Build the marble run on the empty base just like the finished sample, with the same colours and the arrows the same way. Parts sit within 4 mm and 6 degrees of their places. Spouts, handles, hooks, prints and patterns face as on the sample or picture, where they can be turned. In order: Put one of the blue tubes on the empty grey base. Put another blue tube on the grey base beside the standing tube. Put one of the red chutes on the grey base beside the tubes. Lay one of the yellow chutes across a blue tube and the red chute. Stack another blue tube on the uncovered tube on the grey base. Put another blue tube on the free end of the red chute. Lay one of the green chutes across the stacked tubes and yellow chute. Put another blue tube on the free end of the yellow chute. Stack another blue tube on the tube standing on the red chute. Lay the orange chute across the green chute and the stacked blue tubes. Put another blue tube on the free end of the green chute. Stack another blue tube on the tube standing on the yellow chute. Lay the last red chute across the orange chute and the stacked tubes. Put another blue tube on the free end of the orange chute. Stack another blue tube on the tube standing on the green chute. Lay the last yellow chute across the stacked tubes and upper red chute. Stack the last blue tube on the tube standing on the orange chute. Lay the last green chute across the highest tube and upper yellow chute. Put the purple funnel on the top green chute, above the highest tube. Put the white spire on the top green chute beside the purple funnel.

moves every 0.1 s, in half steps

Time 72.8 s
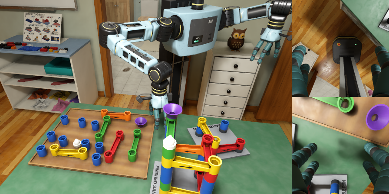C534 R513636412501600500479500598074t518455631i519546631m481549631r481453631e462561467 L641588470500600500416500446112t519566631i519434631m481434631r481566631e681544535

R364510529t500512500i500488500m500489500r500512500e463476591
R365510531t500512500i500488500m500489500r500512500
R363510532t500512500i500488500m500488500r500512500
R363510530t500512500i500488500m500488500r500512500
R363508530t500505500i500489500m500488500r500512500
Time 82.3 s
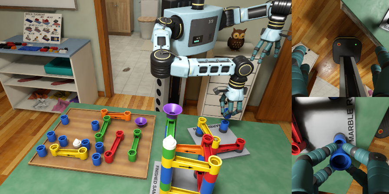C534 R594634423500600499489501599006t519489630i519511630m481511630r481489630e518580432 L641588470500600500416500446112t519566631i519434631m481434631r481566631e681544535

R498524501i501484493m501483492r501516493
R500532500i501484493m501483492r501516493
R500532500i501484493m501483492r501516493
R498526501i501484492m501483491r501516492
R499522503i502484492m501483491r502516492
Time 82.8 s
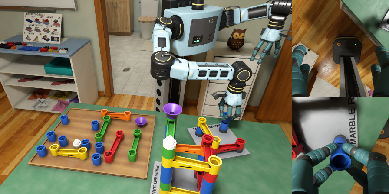C534 R594640423500600500489500599006t519489630i519511630m481511630r481489630e518582432 L642588470500600500416500446112t519566631i519434631m481434631r481566631e681544535

R499520503i502484492m502483491r502516492
R499520503i502484493m502483492r502516493
R499518503i502484493m502483492r502516493
R498522501i502484492m502483492r502516492
R498522501502500499500i502484492m502484492r502516492
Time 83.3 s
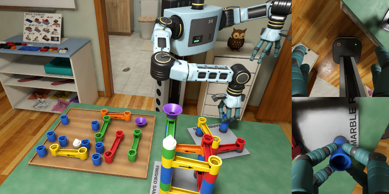C534 R594643423500600499489501599006t519489630i519511630m481511630r481489630e518583432 L641588470500600500416500446112t519566631i519434631m481434631r481566631e681544535

Ri502485493m502484492r502515493
hold
R498512501
R498504501
hold
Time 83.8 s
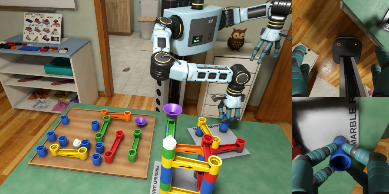C534 R594643423500600500488500599006t519489630i519511630m481511629r481489629e518583432 L642588470500600500416500446112t519566631i519434631m481434631r481566631e681544535

hold
R499504503
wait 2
Rt500505498i500492497m500492497r500508497
R499502503t500501500i500500499m500501500r500501500
Rt500498500i500502500m500502500r500498500
R499500503t500496500i500504500m500504500r500496500
Rt500488500i500511500m500511500r500489500
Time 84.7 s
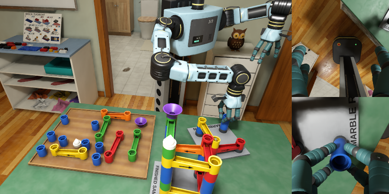C534 R594643423500600500489500599013t519486630i519514630m481514630r481486630e518583432 L642588470500600500416500446112t519566631i519434631m481434631r481566631e681544535

R499494503t499486501i500514501m500514501r500486501
R498484501i500511501m500511501
R496472502t499496501i500505501m500505501r500494501
R495450503
R484434504t500505500i500496500m500496500r500504500
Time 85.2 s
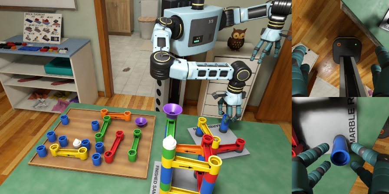C534 R593638423500600500489500599035t518474631i519526631m481526631r481474631e517582432 L642588470500600500416500446112t519566631i519434631m481434631r481566631e681544535

R451436505t500507498i500489497m500489497r500511497
R413450506t500503500i500497500m500497500r500504500
R381472509t500509497i500487496m500487496r500513496
R364486511t500499501i500502501m500502501r500498501
R357496510m500503501r500497501
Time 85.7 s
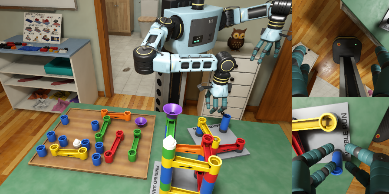C534 R574630424501600499489501599019t518481630i519517629m481517629r481483629e501577434 L641588470500600500416500446112t519566631i519434631m481434631r481566631e681544535

R357500510501502502500i500506502
R355502511
R356504513
R354506514
R355508511
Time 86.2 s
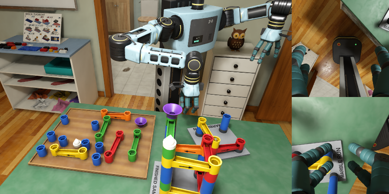C534 R546631426501600500490501599027t518478631i519521631m481521631r481479631e475570449 L641588470500600500416500446112t519566631i519434631m481434631r481566631e681544535

R355510511
R355510511e424444611
R358510512
R358510512
R358510512
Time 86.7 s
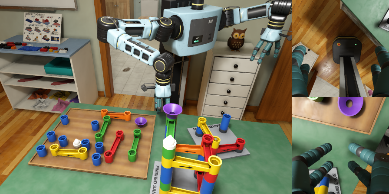C534 R517633427501600500489500599027t518478631i519521631m481521631r481479631e460558471 L641588470500600500416500446112t519566631i519434631m481434631r481566631e681544535

R358510512
R358510512e481464595
R358510512e489470584
R358510512e494478575
R358510512499502503500e497482564
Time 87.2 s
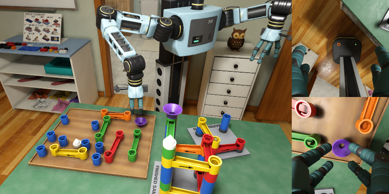C534 R488636429501600500490500599027t518478631i519521631m481521631r481479631e456550490 L641588470500600500416500446112t519566631i519434631m481434631r481566631e681544535

R358510512e499488555
R358510512e500494543
R356510513e499500534
R358510512e499504525
R358510512e498510514
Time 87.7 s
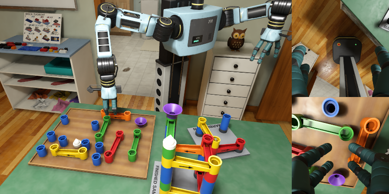C534 R460638431501600500490500600027t518478631i519521631m481521631r481479631e455549499 L641588470500600500416500446112t519566631i519434631m481434631r481566631e681544535

R358510512e496518506
R358510512
R360510511
R361510510
R366510510
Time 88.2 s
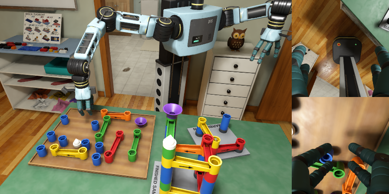C534 R431640433501600500490500600027t518478631i519521631m481521631r481479631e455553499 L641588470500600500416500446112t519566631i519434631m481434631r481566631e681544535

R375510510
R387510508501502502500
R403510507
R417512504
R435516504499500503500
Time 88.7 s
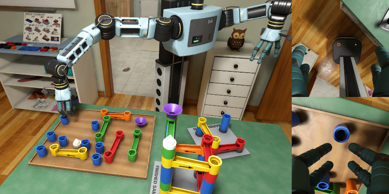C534 R410643434501600500491500600027t518478631i519521631m481521631r481479631e454560491 L641588470500600500416500446112t519566631i519434631m481434631r481566631e681544535

R447518502
R462516501
R476512501
R487506502
hold
